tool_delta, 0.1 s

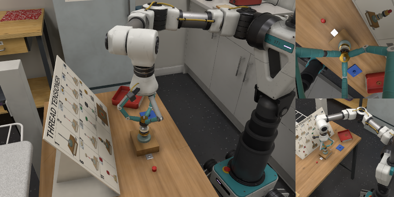R -8 550 611, 0 100 0, -58 0 82, 19, tips 0 -16 167, 13 9 167, -14 8 167. Camera 640, 1 58 81, 100 -1 0

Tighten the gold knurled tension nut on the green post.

R500499499500500550485t500512494i488491493m513492492
